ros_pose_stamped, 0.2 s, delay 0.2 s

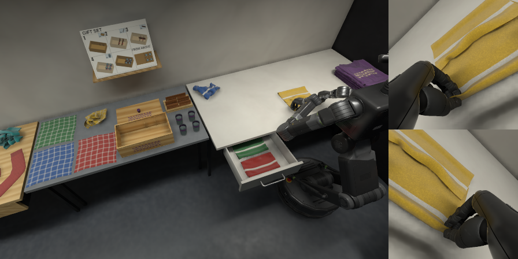R 389 -105 819, 5 0 -100, 100 0 5, 1, tips 16 37 125, 22 51 126, 5 53 126, -12 47 122, -27 49 110. L 391 92 818, 5 -1 -100, -100 0 -5, 1, tips 15 -41 125, 21 -57 127, 5 -58 125, -13 -51 122, -28 -52 109. Base. Camera -500 1153 2004, 63 -16 -76, -31 -95 -6
right_pose: {position: {x: 0.3889, y: -0.1051, z: 0.8185}, orientation: {x: 0.708, y: 0.706, z: 0.019, w: 0.018}}
right_gripper: {position: 0.0006}
right_thumb: {thumb_x: 0.0161, thumb_y: 0.0367, thumb_z: 0.1255}
right_index: {index_x: 0.0217, index_y: 0.0515, index_z: 0.1260}
right_middle: {middle_x: 0.0049, middle_y: 0.0530, middle_z: 0.1256}
right_ring: {ring_x: -0.0124, ring_y: 0.0470, ring_z: 0.1219}
right_little: {little_x: -0.0271, little_y: 0.0492, little_z: 0.1096}
left_pose: {position: {x: 0.3905, y: 0.0921, z: 0.8175}, orientation: {x: -0.706, y: 0.708, z: -0.021, w: 0.018}}
left_gripper: {position: 0.0015}
left_thumb: {thumb_x: 0.0147, thumb_y: -0.0408, thumb_z: 0.1250}
left_index: {index_x: 0.0211, index_y: -0.0566, index_z: 0.1265}
left_middle: {middle_x: 0.0047, middle_y: -0.0579, middle_z: 0.1246}
left_ring: {ring_x: -0.0126, ring_y: -0.0513, ring_z: 0.1222}
left_little: {little_x: -0.0277, little_y: -0.0520, little_z: 0.1094}
base: {forward: 0.0000, left: 0.0000, turn_left: 0.000}

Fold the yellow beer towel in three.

right_pose: {position: {x: 0.3939, y: -0.1049, z: 0.8332}, orientation: {x: 0.708, y: 0.706, z: 0.008, w: 0.008}}
right_gripper: {position: 0.0000}
right_thumb: {thumb_x: 0.0203, thumb_y: 0.0759, thumb_z: 0.1056}
right_index: {index_x: 0.0184, index_y: 0.0289, index_z: 0.1154}
right_middle: {middle_x: 0.0048, middle_y: 0.0430, middle_z: 0.1210}
right_ring: {ring_x: -0.0124, ring_y: 0.0475, ring_z: 0.1218}
right_little: {little_x: -0.0271, little_y: 0.0499, little_z: 0.1095}
left_pose: {position: {x: 0.3946, y: 0.0924, z: 0.8324}, orientation: {x: -0.706, y: 0.708, z: -0.004, w: 0.006}}
left_gripper: {position: 0.0000}
left_thumb: {thumb_x: 0.0197, thumb_y: -0.0773, thumb_z: 0.1057}
left_index: {index_x: 0.0194, index_y: -0.0339, index_z: 0.1166}
left_middle: {middle_x: 0.0049, middle_y: -0.0499, middle_z: 0.1212}
left_ring: {ring_x: -0.0125, ring_y: -0.0506, ring_z: 0.1220}
left_little: {little_x: -0.0278, little_y: -0.0519, little_z: 0.1094}
base: {forward: 0.0001, left: 0.0000, turn_left: 0.000}
